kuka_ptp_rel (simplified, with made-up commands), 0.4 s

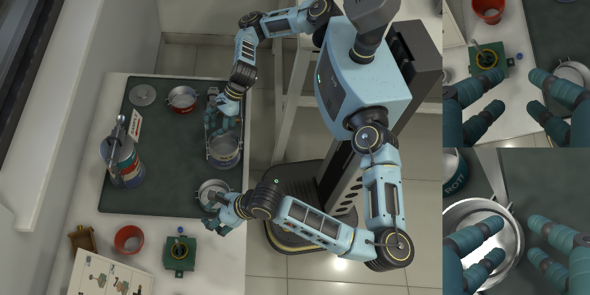R joints 50 33 -62 123 -139 83 -50, 460 -17 120, 46 32 -83, 57 -82 0, 21, tips 18 -19 131, 19 18 131, -19 19 131, -19 -19 131. L joints 47 81 -33 115 -94 71 -82, 511 328 235, 52 -23 -82, -40 -92 0, 21, tips 18 19 131, 19 -19 131, -19 -19 131, -19 19 131. Torso joints 718. Base. Camera 548 710 1260, -8 -50 -87, -99 15 0

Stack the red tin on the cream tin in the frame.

R: PTP_REL {A1 9.93, A2 -3.71, A3 7.41, A4 -0.64, A5 11.15, A6 10.42, A7 0.63}
R: GRIP(21.5)
L: PTP_REL {A1 -0.06, A2 0.03, A3 -0.03, A4 0.04, A5 -0.03, A6 -0.09, A7 0.02}
